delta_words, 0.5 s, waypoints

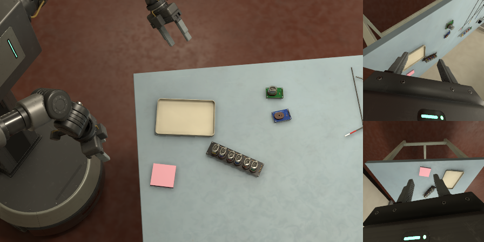R -245 1517 637, 26 97 0, -26 7 96, 50. L -29 1630 1082, 51 66 -55, 67 -71 -22, 75. Camera 1783, -1 90 43, 100 1 0

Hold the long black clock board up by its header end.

R right 30 down 15 tipaway 13 cw 43 tipright 4 L right 60 down 30 near 110 tipaway 17 cw 19 tipright 24
